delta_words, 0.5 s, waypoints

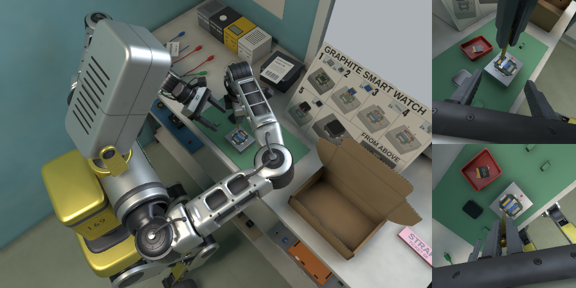R 29 888 611, 0 100 0, 16 0 -99, 8. L -37 913 628, 73 61 -29, -37 0 -93, 70. Base. Camera 1017, -4 86 50, 100 5 0

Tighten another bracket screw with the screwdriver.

R left 2 away 2 ccw 62 close 8 L right 0 B500500500
